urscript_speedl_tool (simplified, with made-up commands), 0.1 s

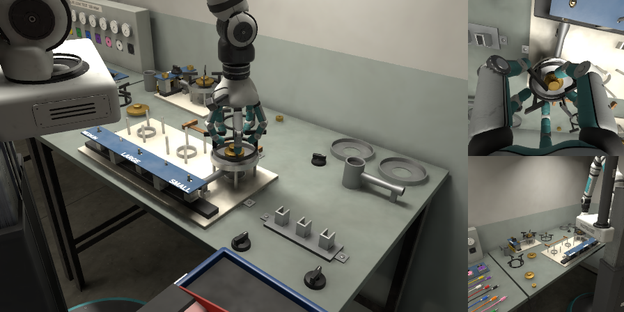R 6 454 852, 0 100 0, -8 0 100, 80, tips 0 -53 147, 35 -11 144, 27 37 147, -27 36 146, -34 -11 144. Base. Camera 589, 0 51 86, 100 0 0

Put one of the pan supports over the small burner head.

speedl(in_tool([0.005, 0.008, 0.025, 0.00, 0.00, 0.00]), a=5)
rq_move(150)
set_thumb([0.000, 0.000, 0.000])
set_index([0.000, 0.000, 0.000])
set_middle([0.000, 0.000, 0.000])
set_ring([0.000, 0.000, 0.000])
set_little([0.000, 0.000, 0.000])
set_base([0.000, 0.000, 0.00])
